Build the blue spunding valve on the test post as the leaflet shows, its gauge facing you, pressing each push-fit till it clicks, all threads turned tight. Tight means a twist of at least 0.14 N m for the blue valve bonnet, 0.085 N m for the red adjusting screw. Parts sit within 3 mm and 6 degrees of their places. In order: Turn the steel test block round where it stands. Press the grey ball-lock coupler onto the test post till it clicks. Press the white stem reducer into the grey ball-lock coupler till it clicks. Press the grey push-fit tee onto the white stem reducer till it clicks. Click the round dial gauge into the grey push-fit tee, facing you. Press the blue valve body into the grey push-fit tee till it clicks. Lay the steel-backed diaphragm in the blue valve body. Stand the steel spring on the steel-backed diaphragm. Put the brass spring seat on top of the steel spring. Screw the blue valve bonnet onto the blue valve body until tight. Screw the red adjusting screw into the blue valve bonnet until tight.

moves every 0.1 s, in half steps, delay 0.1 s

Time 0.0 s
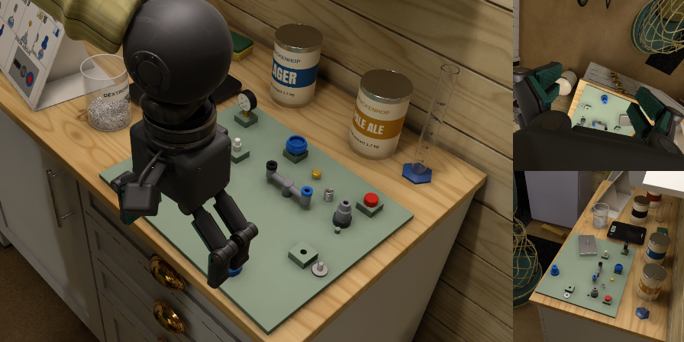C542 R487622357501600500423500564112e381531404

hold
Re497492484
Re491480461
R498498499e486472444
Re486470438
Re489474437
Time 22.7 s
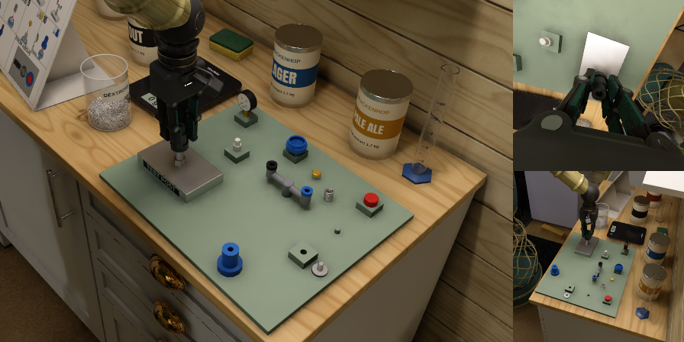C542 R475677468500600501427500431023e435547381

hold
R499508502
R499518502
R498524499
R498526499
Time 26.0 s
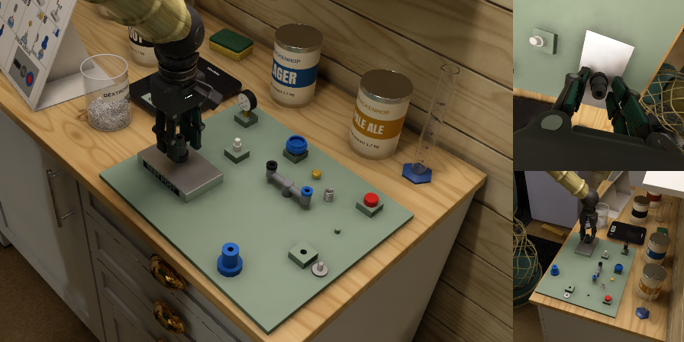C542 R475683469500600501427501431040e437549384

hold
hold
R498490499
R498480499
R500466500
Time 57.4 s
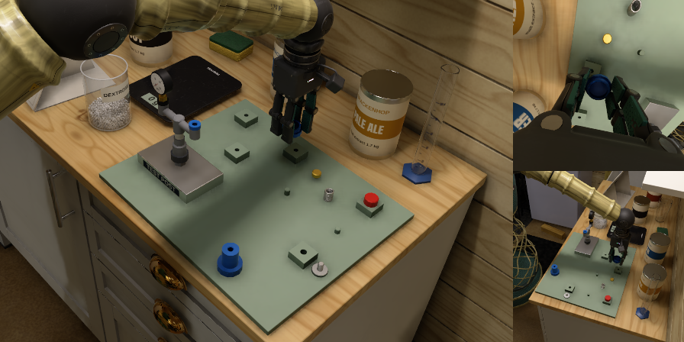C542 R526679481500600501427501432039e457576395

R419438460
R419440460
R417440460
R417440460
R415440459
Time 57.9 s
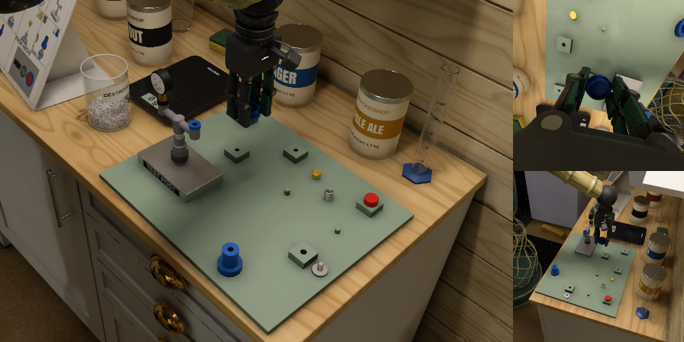C542 R502661469501600501427501432039e443552377

R417448460
R424464464
R436484471
R460506481
R482520491
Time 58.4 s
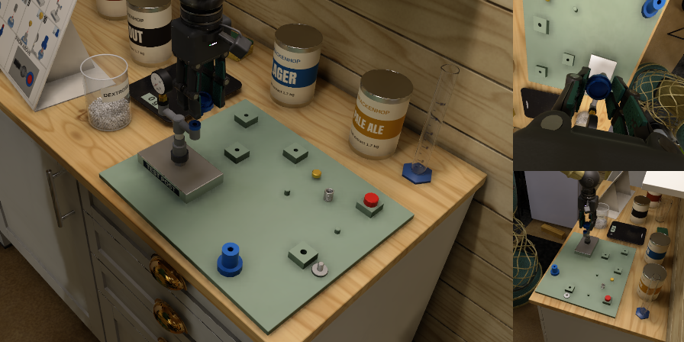C542 R484653460500600501427501432039e433541366

R494516498
hold
hold
hold
hold
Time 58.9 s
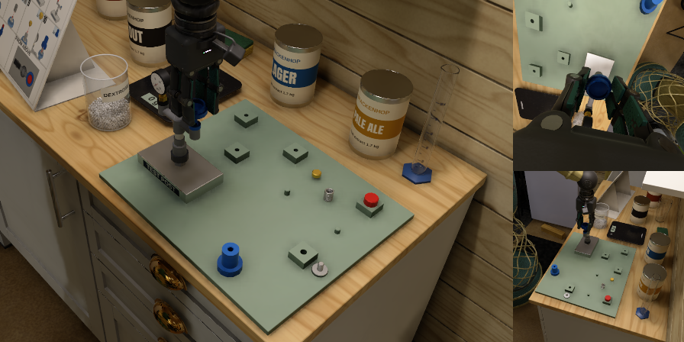C542 R483655460500600501427500432039e433541366

hold
hold
hold
R497508501
R498516499
R498522499
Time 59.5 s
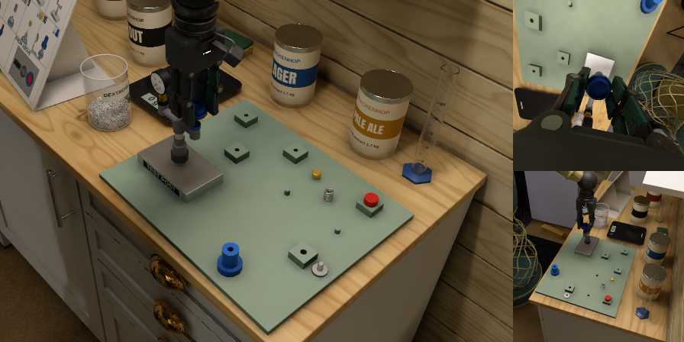C542 R483657460500600501427500432039e434542367

R500522500
R500522500
R497522501
R497530501
R497536503
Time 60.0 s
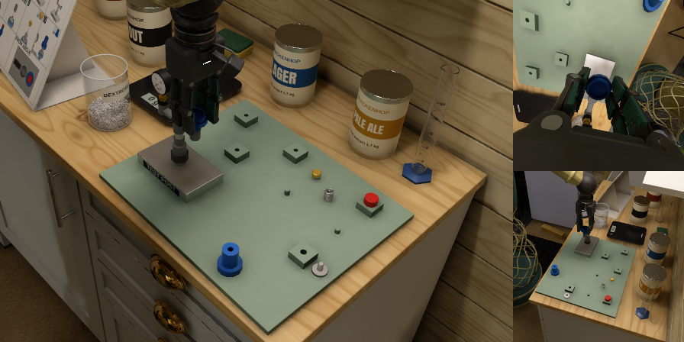C542 R483660460500600501426501432039e435542368

R497536503
hold
hold
R495520507
R496508505
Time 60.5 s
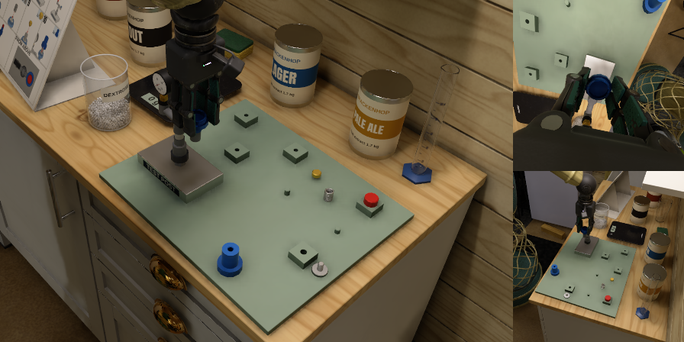C542 R483660460501600501426501432039e434542368

R496500505
R495494502
R497494503
R497494503
hold
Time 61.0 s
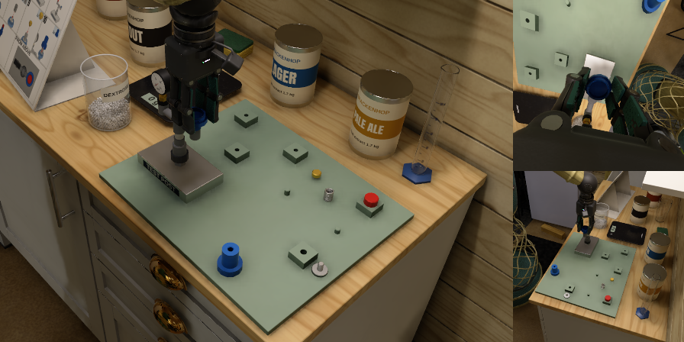C542 R483660460501600500427500432039e434542369

hold
R497496501502500501517
hold
hold
hold
hold
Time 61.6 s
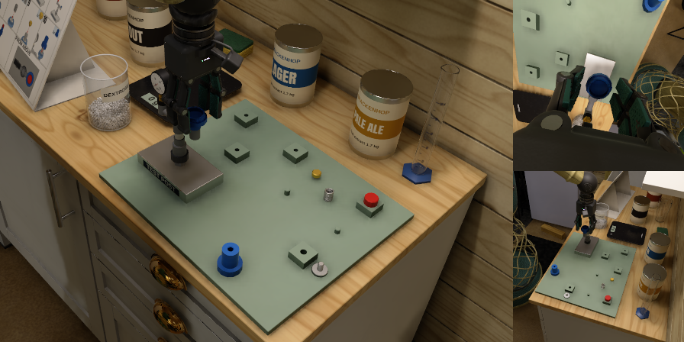C542 R483659460500600500427501432056e434542368

hold
hold
R500494500
R500488500
R500480500
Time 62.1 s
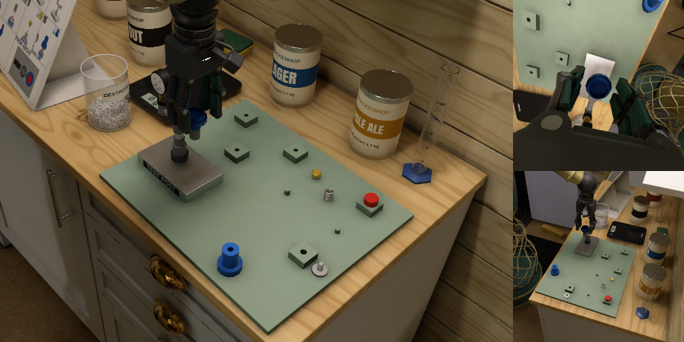C542 R483658460500600501427500432056e434542368

R501474498500504500500
R516464485500524500500
R534462470500548500481
R550480456500570500500
R559508449499584502500
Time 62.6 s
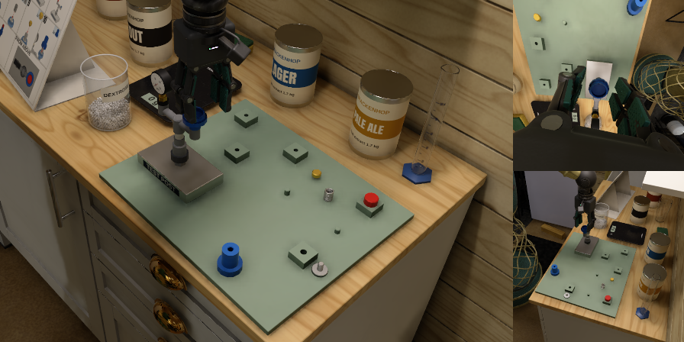C542 R489651454500600501409501459036e429538366

R564524446497590501500
R566530447498592499500
R562536446498592499500
R562542446499590497500
R564548444499590497500
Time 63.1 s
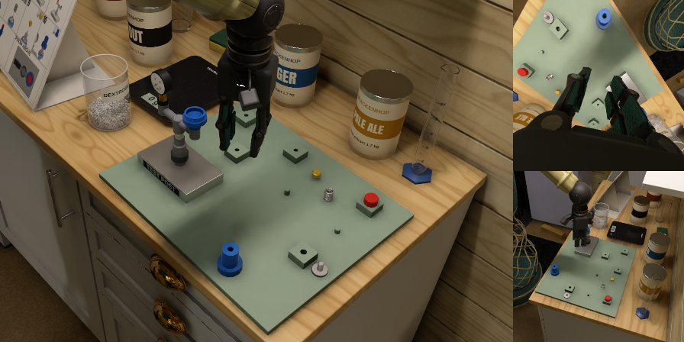C542 R507659439500600500409500542037e427539375

R564550444498592499500
R564550444498592499500
R564548446498590499500
R562548446500590500500
R562550446498590499500
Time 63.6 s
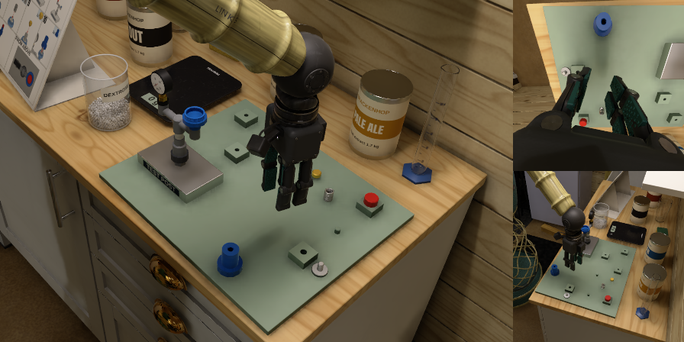C542 R524673424499600500472500596037e432547388

R562550444499590497500
R561550447499588497500
R555546452498580499500
R546544461498564499500
R526538475501540498500
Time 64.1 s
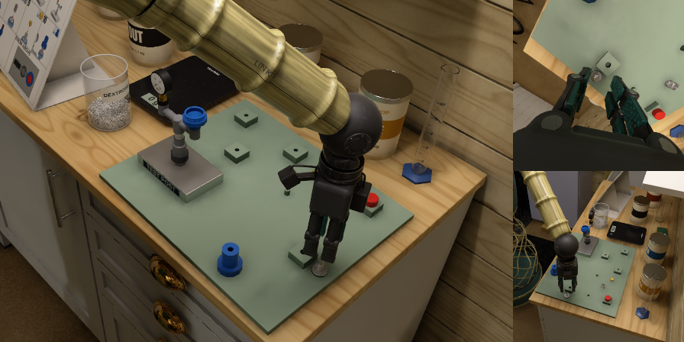C542 R540686411499600499546501589037e442560398

R510528489501520498500
R501512496
R498504499
hold
hold
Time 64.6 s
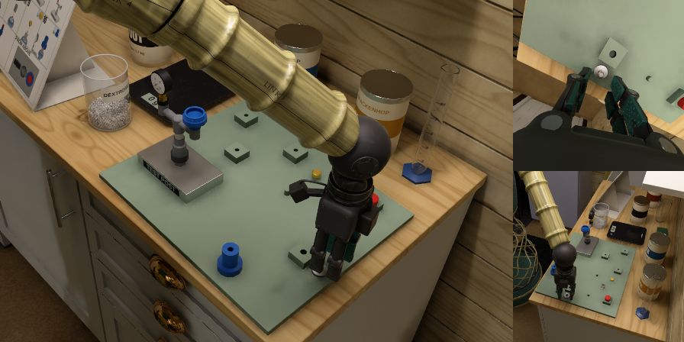C542 R541690409500600500553500585037e444562399

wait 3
R499498502
hold
R497498501
hold
hold
R498510499
R498522499
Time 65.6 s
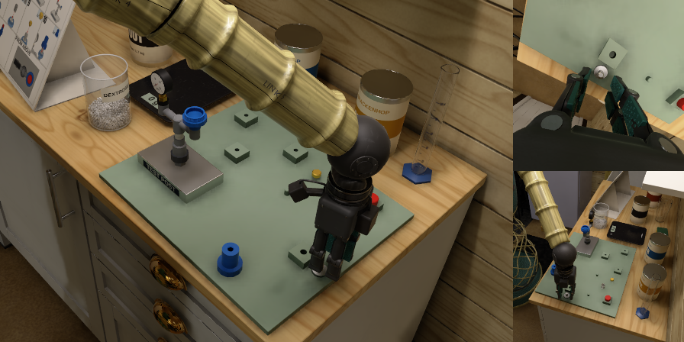C542 R541690409500600500553500585037e444563399

R498526499
R498522499
R498512499
hold
hold
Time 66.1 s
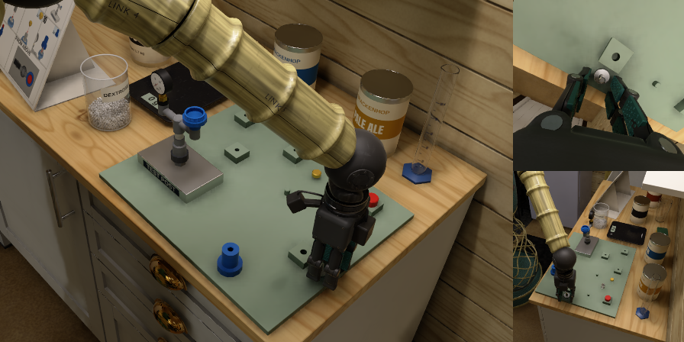C542 R541695409500600500553500585037e446565399

R499498502500500500471
hold
hold
R498498499
hold
hold
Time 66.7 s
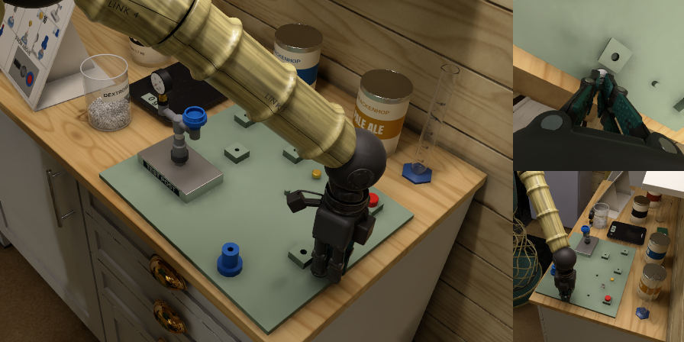C542 R541695409500600500553500585009e446565399

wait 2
R500494500
R500490500
R498484499
R497474503
R488452511
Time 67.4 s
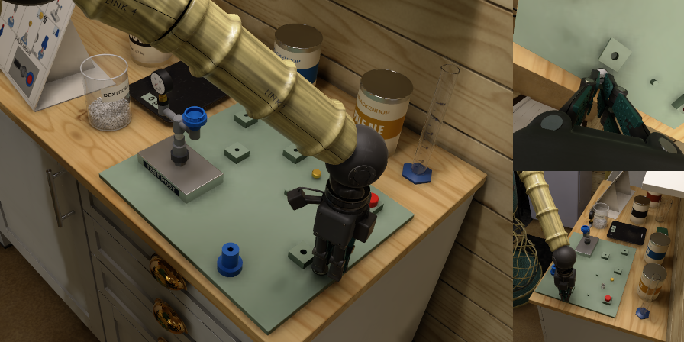C542 R541692409500600500553500585009e444563399

R476432521
R454430539
R438436554
R429444562
R428446564
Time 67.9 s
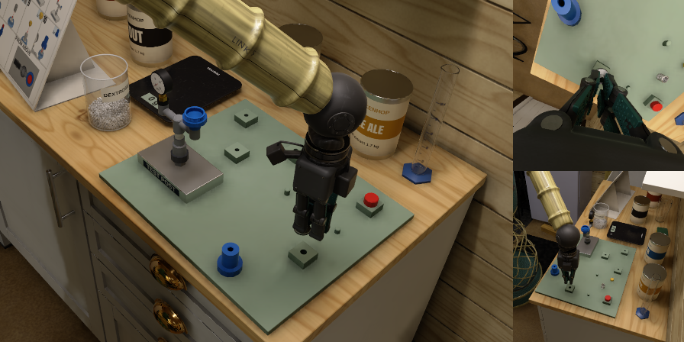C542 R528675421500600500553500585009e429552403

R429448562
R429448562
R429446564
R429446564
R429446562
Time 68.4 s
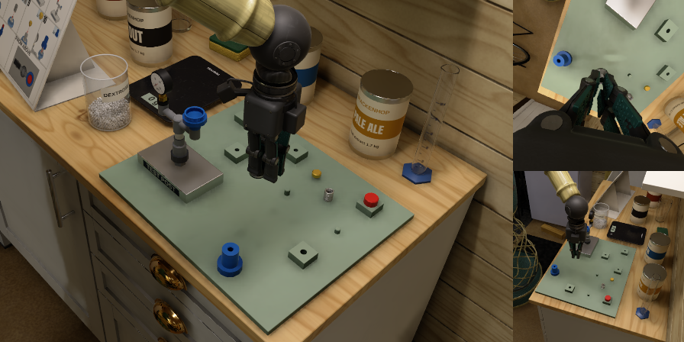C542 R510661438501600500553500585009e409543410

R429448562499500502500
R429450564
R429454564
R435468558
R447486547
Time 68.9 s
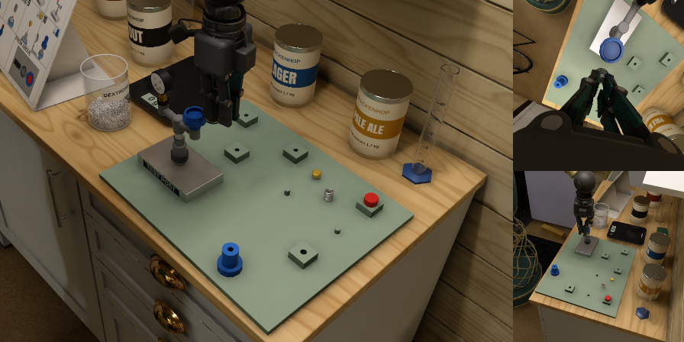C542 R491649454501600499553500585009e390539415

R468506531
R487520512
R497518503
hold
hold
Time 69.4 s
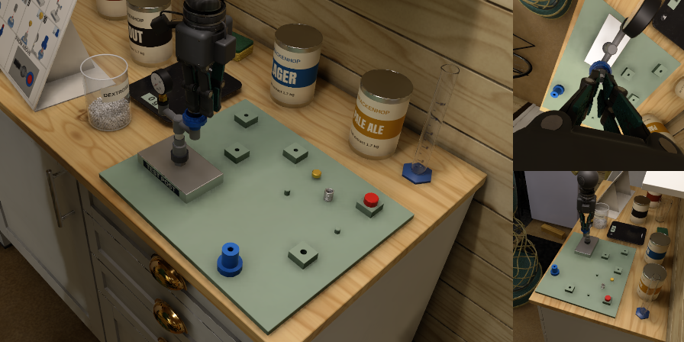C542 R486651458500600500553500585009e387540418

hold
hold
hold
hold
R496504499
R494510500
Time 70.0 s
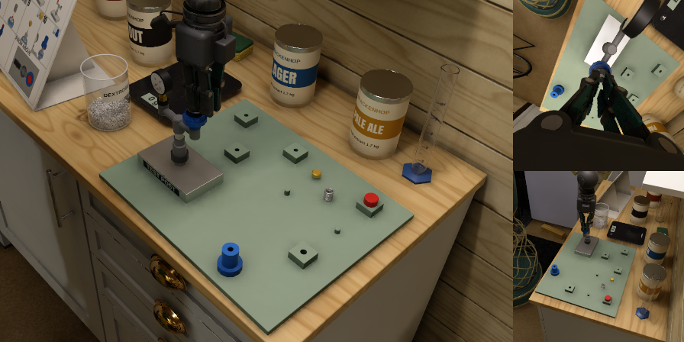C542 R486652458500600500553500585009e387540417

R496514501
R498512499
R500508500
hold
hold
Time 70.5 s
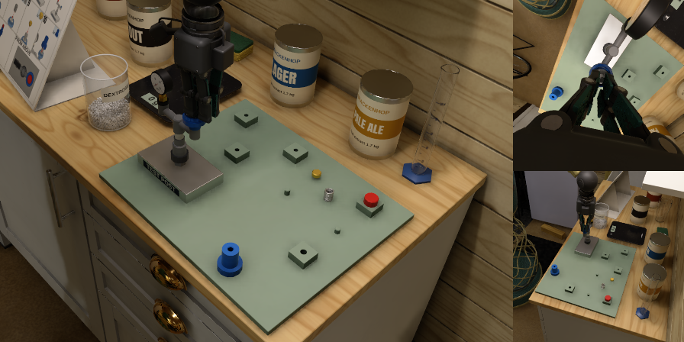C542 R486654458500600500553500585009e388540418

hold
R498500499500500500515
hold
hold
hold
hold
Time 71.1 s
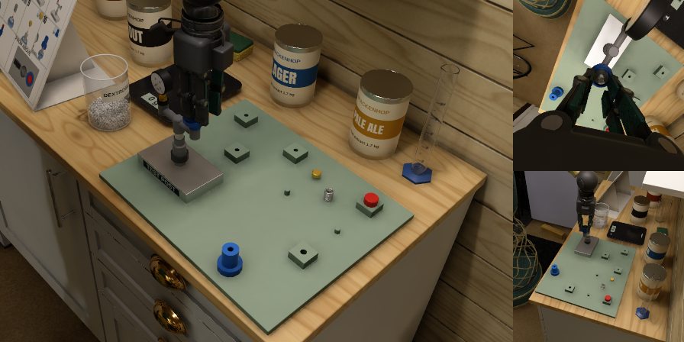C542 R486654458500600500553500585024e388540418

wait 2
R500494500
R500490500e492502504
R500486500
R502482501
R523474500
R548476496500500500512
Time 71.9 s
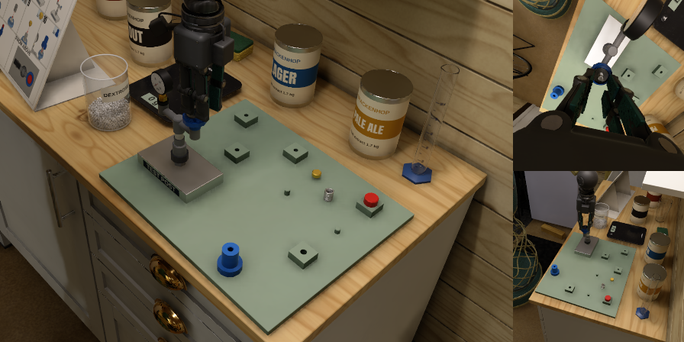C542 R486651458500600500553500585024e387540418

R570506495
R585538494
R589558495
R587562493
R586560492
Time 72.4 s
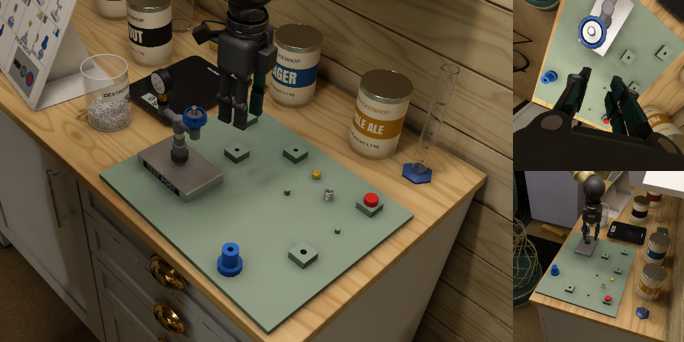C542 R507657457499600499553501585036e408549419

R585560494
R585562494
R585564494
R587562495
R583562493
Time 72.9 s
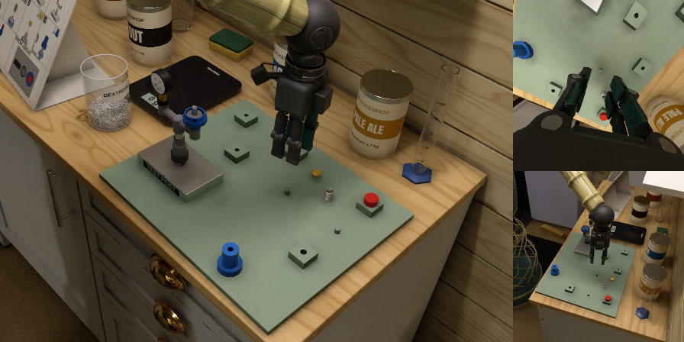C542 R530673455499600499553501585036e430566420

R570558495
R552554497
R528542499
R511530500
R500514500
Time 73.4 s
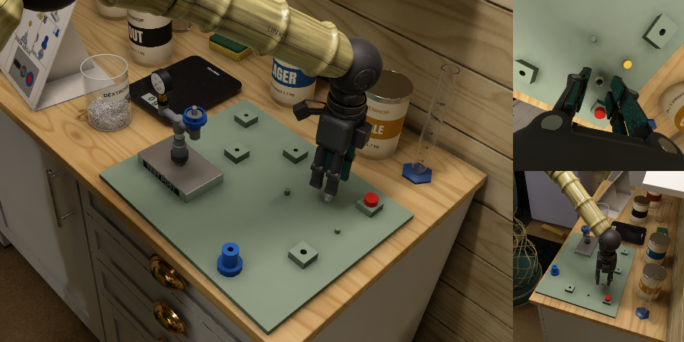C542 R545688454499600499553501585036e442578420

R497502501
hold
hold
hold
R500514500
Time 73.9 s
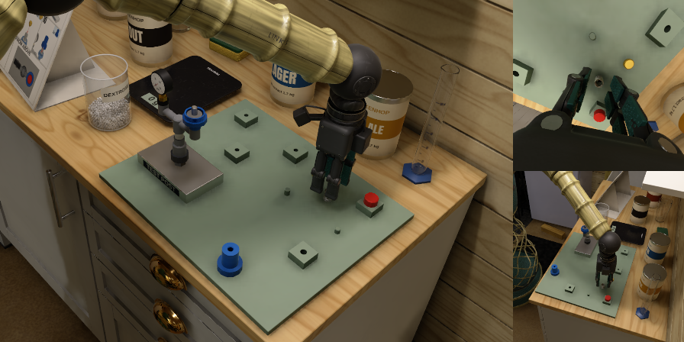C542 R545689454500600499553501585036e442578420

R500528500
R500534500
R499528502
R497514501
R498502499
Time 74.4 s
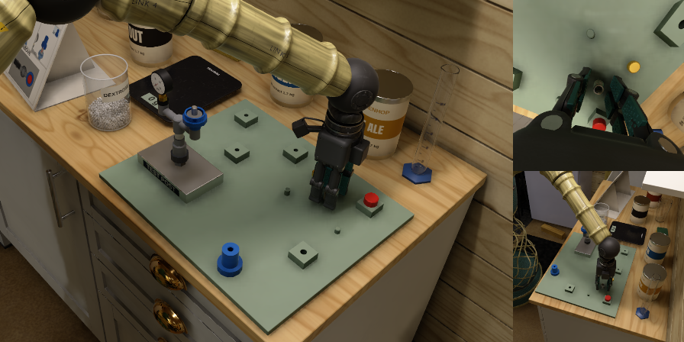C542 R545696454500600499553501585036e444582421

hold
R500498500500500500473
hold
hold
hold
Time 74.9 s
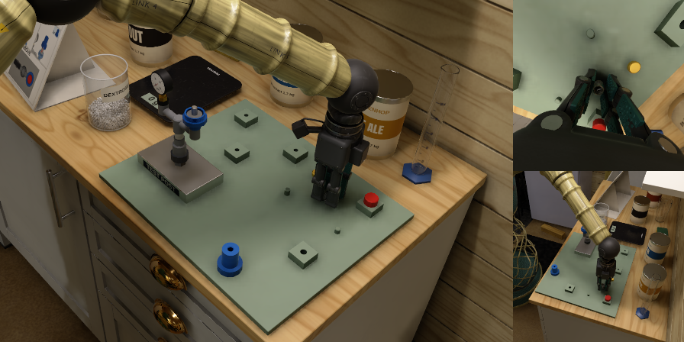C542 R545696454500600499553501585013e444582421

hold
hold
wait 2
R498492499
R500482500
R500472500
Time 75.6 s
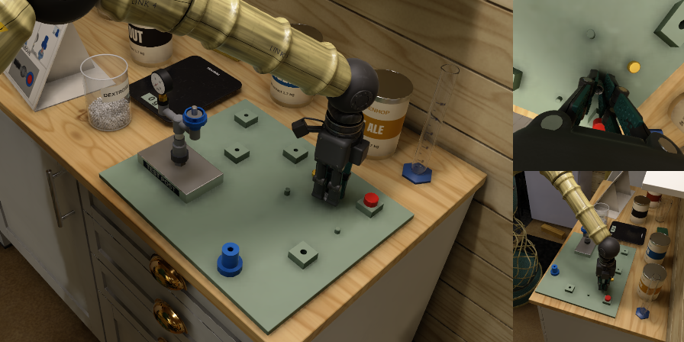C542 R545694454500600499553501585013e444581421

R496462501
R476448502
R454434505e450446503
R432428507e432434507
R416430510
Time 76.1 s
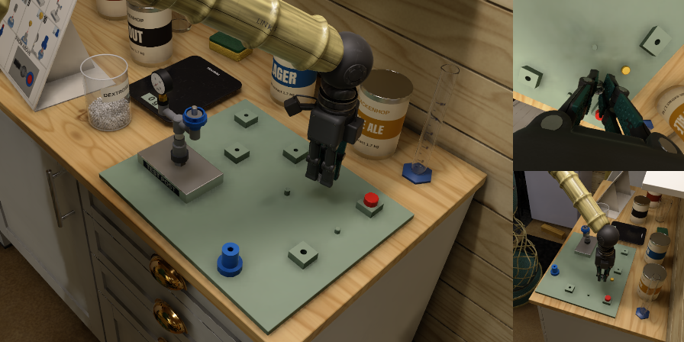C542 R536680455500600500553500585013e433569421

R412434509
R413436507
R410436508
R407436510
R409436510
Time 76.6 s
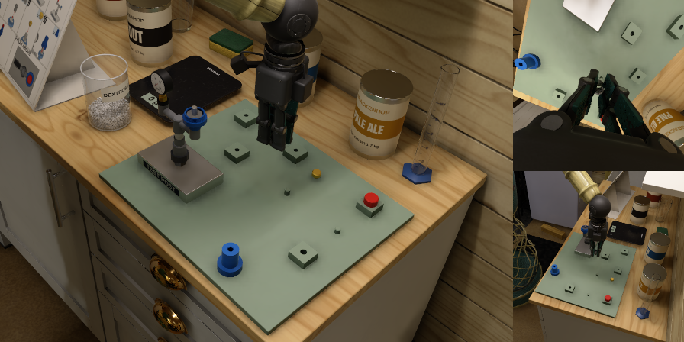C542 R513662457501600500553500585013e411552420

R412436509
R410438508
R408442508
R414456508
R427472508
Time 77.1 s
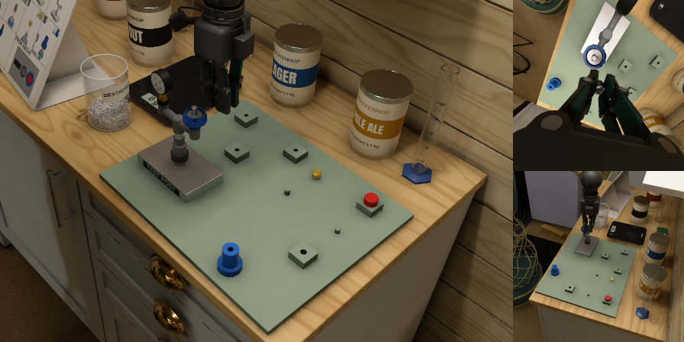C542 R489647459501600500553500585013e388540417

R456498505
R480518503
R496518501
hold
hold
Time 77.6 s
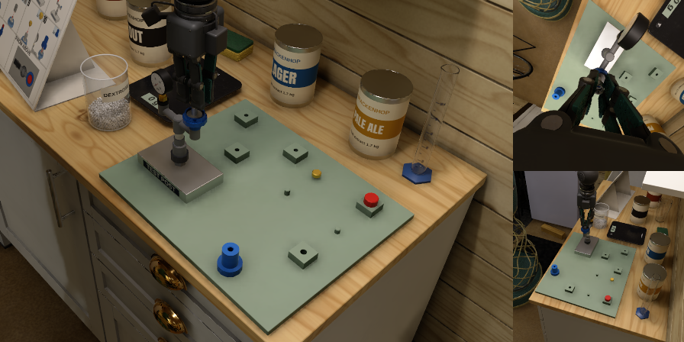C542 R483649460500600500553501585013e383539417

hold
R499500502
hold
hold
hold
R500506500
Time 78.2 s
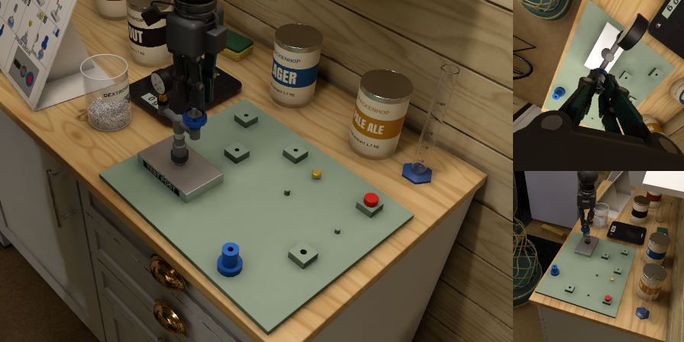C542 R483648460500600500553500585013e383539417

R502514501
R502518501
R500518500
R498518499
R498516499
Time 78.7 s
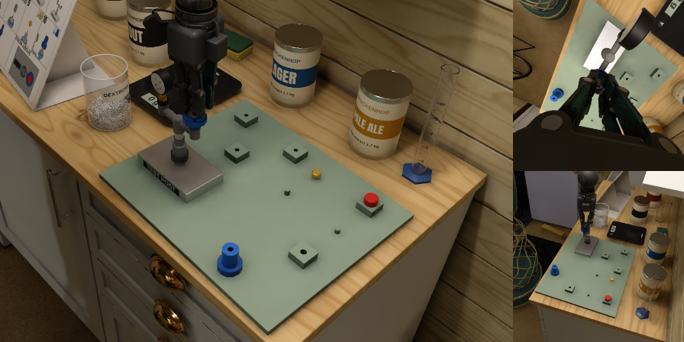C542 R483653460500600500553500585013e385540418

hold
R500502500
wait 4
R500502500
hold
hold
R500502500500500500518
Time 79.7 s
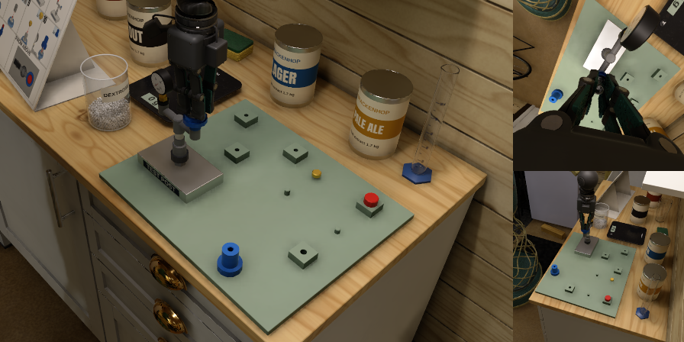C542 R483654460500600500553500585013e386540419

hold
hold
hold
hold
hold
R500496500
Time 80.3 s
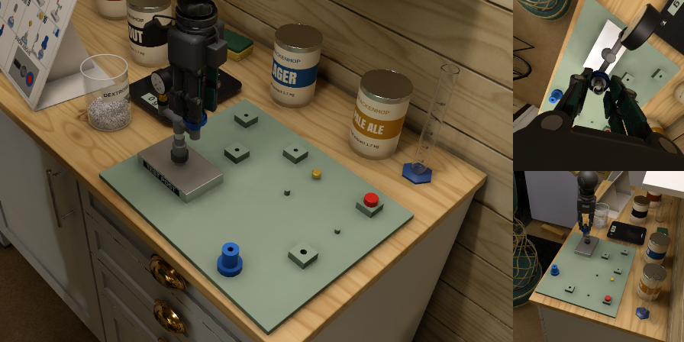C542 R483654460500600500553500585031e386540419

R500490500
R498484499e488498504
R500476500e489498502
R516458503e498496493
R536446506500500500505
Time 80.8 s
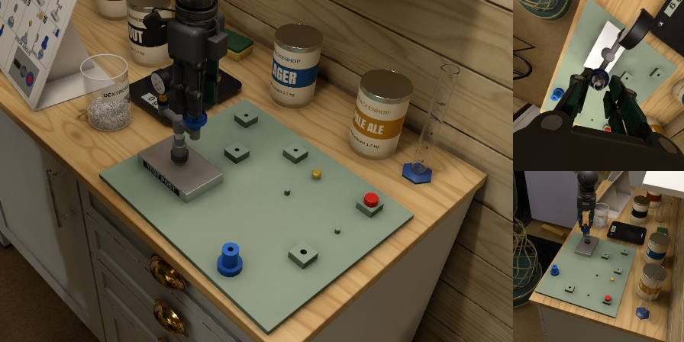C542 R484648460500600500553500585031e384540418

R566476511
R590522515
R598556516
R593570514
R585574511
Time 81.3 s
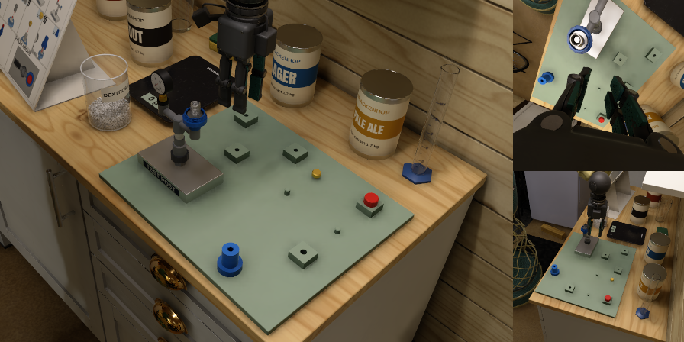C542 R506654464499600499553501585036e404549421

R583576512
R584580515
R585582513
R583580512
R579576511
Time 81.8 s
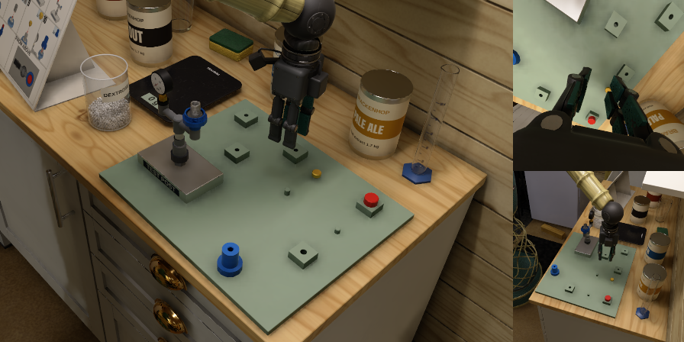C542 R529674467499600499553501585036e427569426

R568574511
R552570508
R530556504
R509538503
R499518502
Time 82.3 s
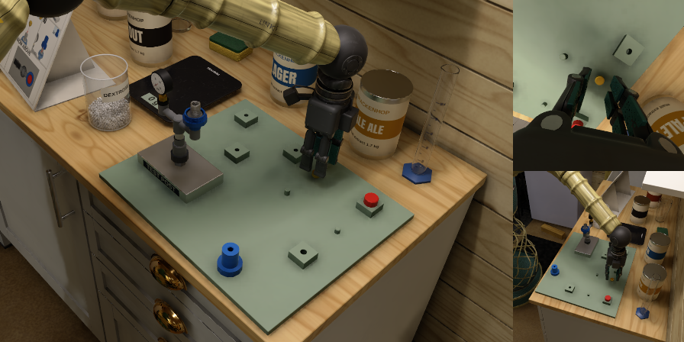C542 R541691469499600499553501585036e440584427

hold
hold
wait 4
R498498499
hold
R497498501
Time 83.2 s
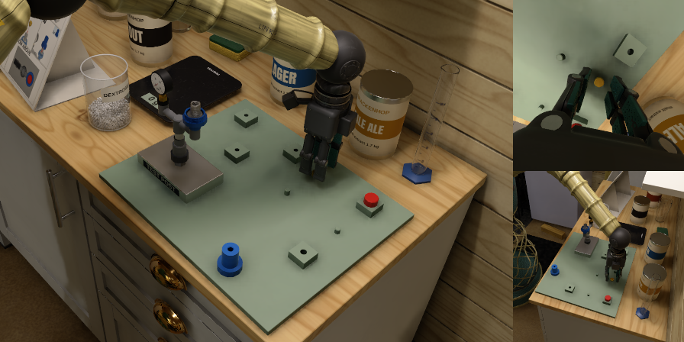C542 R541691469500600499553501585036e440584427

hold
hold
R500498500
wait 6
R498508499
R498518499
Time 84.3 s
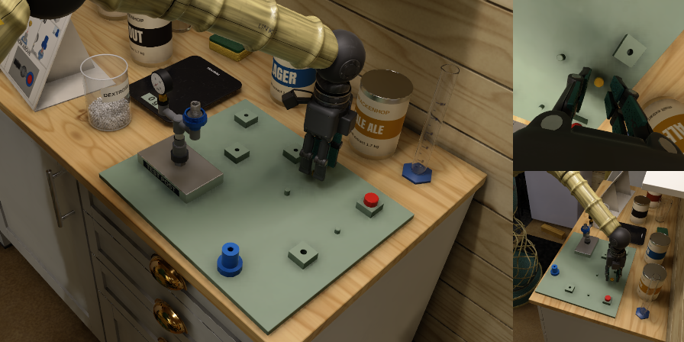C542 R541691469500600499553501585036e440584427

R500520500
R499514502
R497508501
R498502499
hold
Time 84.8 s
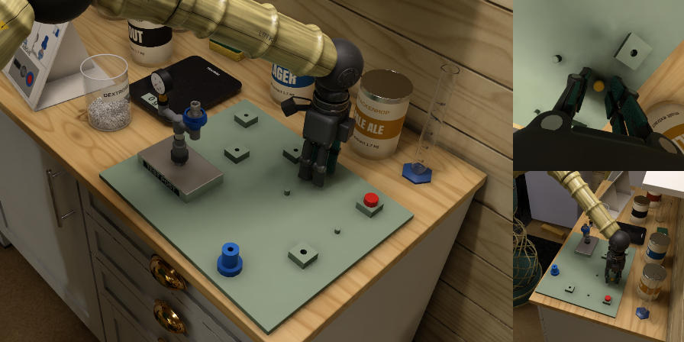C542 R541695469500600499553501585036e440586428

R500498500500500500474
hold
hold
hold
hold
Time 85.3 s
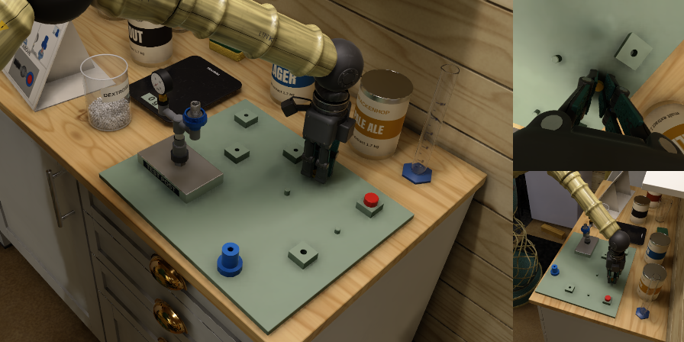C542 R541695469500600499553501585014e440586428

hold
R498494499
R498490499
R500482500
R496474501
R479454499
